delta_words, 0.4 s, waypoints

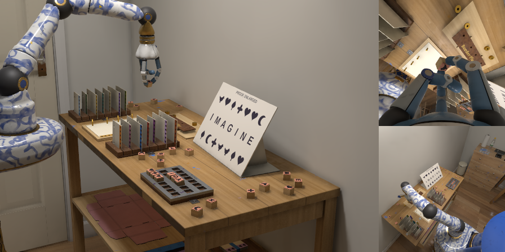R -164 508 2149, -1 100 -1, 74 0 -67, 28, tips 0 29 103, 16 8 146, -18 8 146. Base. Camera 679, 0 31 95, 100 0 0

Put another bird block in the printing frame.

R near 1 tipaway 0 close 15t500500499i494499498m506499498 B500449500
